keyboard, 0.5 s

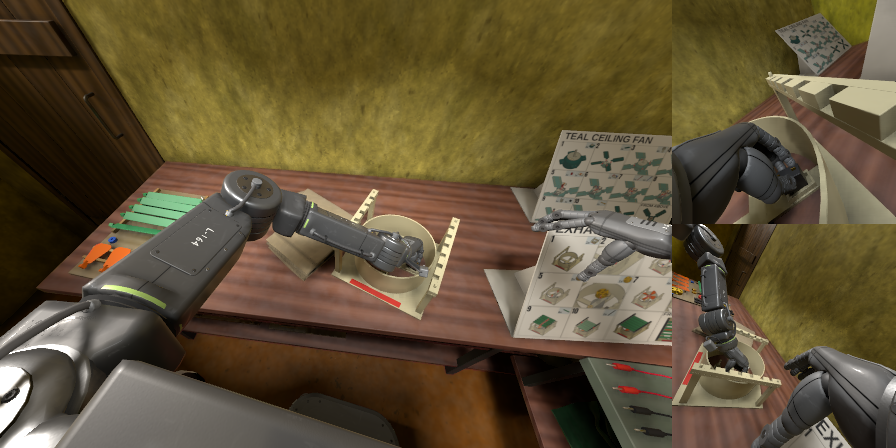R 388 336 234, -25 95 17, -45 -27 85, 81, tips 13 -10 103, 18 89 104, 3 90 105, -11 90 102, -24 88 86. L 223 571 359, 30 95 -3, -53 14 -83, 8, tips 10 -28 104, 19 -48 105, 4 -50 105, -9 -36 47, -18 -35 43. Base. Head 14 49. Camera 1419, 0 75 66, 100 0 0

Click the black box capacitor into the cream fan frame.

L> d2 f2 w1 k2 j3 x8
